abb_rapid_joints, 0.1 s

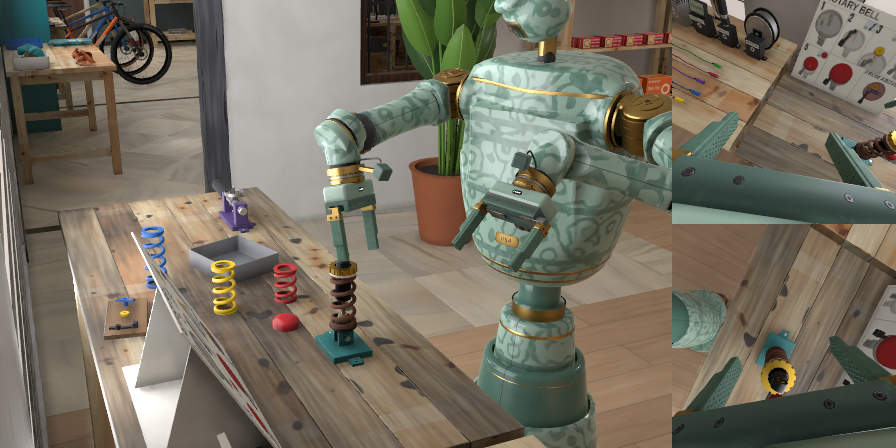R joints 83 8 -63 60 111 -110 153, 587 -18 221, 6 29 -96, 94 31 15, 110. L joints 73 56 -63 124 70 -91 -94, 541 231 273, 75 -7 -65, -10 -100 0, 110. Torso joints 386. Base. Camera 1531 946 745, -64 -69 -33, -73 68 -1
T_ROB_R: MoveAbsJ [83.1,8.3,-63.1,60.1,111.3,-110.4,153.3], vmax, fine, tool0;
T_ROB_R: g_MoveTo 110.0;
T_ROB_L: MoveAbsJ [72.8,56.4,-63.4,124.3,69.6,-91.4,-93.9], vmax, fine, tool0;
T_ROB_L: g_MoveTo 110.0;
Set_torso [386.4];
Set_base [0.0,0.0,0.0];

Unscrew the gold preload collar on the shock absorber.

T_ROB_R: MoveAbsJ [85.9,6.4,-64.3,56.4,114.7,-119.9,154.9], vmax, fine, tool0;
T_ROB_L: MoveAbsJ [72.7,56.4,-63.4,124.3,69.5,-91.3,-94.0], vmax, fine, tool0;
